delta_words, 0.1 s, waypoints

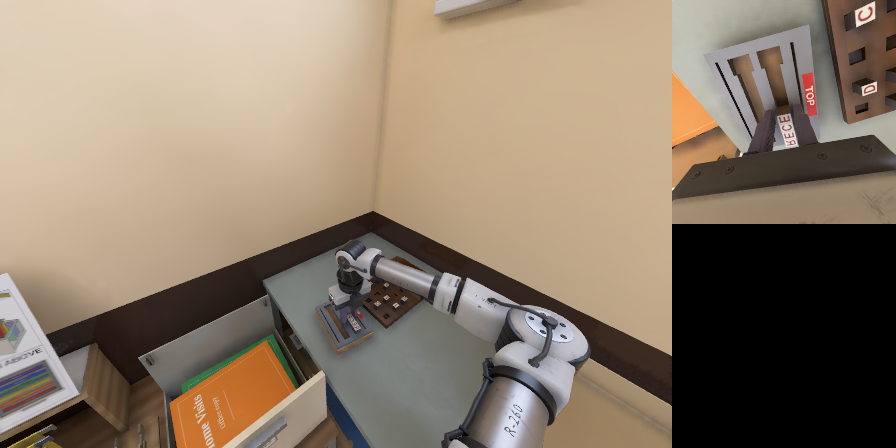R 39 569 451, 0 100 0, 88 0 47, 26. Base. Camera 1423, 0 49 87, 100 0 0

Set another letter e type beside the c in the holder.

R right 0 tipaway 0 close 2 B500500500
